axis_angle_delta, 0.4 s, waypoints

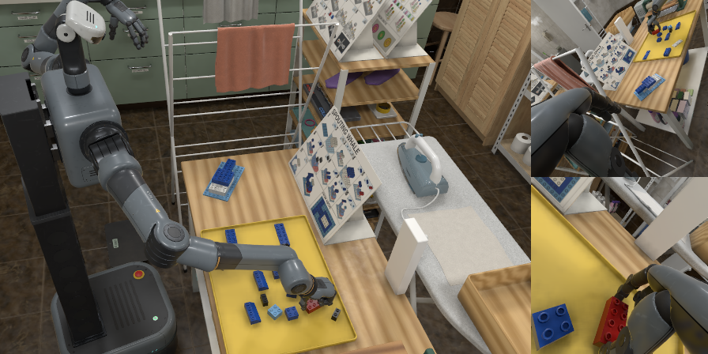R 528 -612 826, 0 -1 -100, 100 -3 0, 39, tips 16 7 124, 27 81 125, 6 44 72, -13 40 64. L 280 410 1205, 0 0 -100, -66 75 0, 96, tips 17 13 122, 29 -106 123, 6 -107 125, -18 -107 121. Base. Camera -72 -1281 2129, 37 63 -68, 89 -44 7

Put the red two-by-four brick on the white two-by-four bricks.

right position: -0.4 2.8 3.4; rotation: 0.00 -0.01 1.00 6.6; gripper: 2.3; thumb: 0.3 2.1 -0.2; index: -0.2 -2.0 -0.3; middle: 0.0 0.0 -0.4; ring: 0.0 0.0 -0.4
left position: 0.0 0.0 0.0
base: 0.0 0.0 0.0
